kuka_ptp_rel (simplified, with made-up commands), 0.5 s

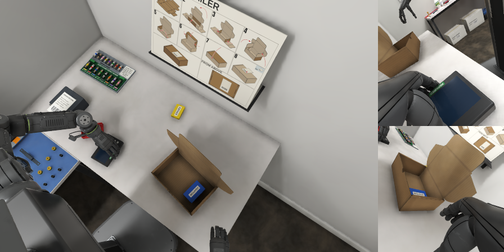R joints -36 64 -1 126 59 -27 -15, 343 -260 131, 14 11 -98, 74 65 17, 78, tips 12 -6 105, 18 85 106, 3 85 105, -11 85 102, -24 84 88. L joints -13 65 -28 94 104 -52 -87, 270 330 14, -14 -3 -99, -20 98 0, 81, tips 13 12 103, 17 -91 104, 3 -87 105, -11 -86 102, -23 -86 87. Torso joints 835. Base. Camera 321 -158 1112, 26 27 -93, 72 -70 0

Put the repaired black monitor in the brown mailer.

R: PTP_REL {A1 -0.16, A2 0.09, A3 0.09, A4 -0.03, A5 0.13, A6 0.16, A7 -0.09}
L: PTP_REL {A1 -0.71, A2 1.22, A3 0.51, A4 1.58, A5 0.36, A6 0.38, A7 0.87}
L: GRIP(72.1)
L: SET_little({little_x 0.4, little_y 2.6, little_z 1.4})
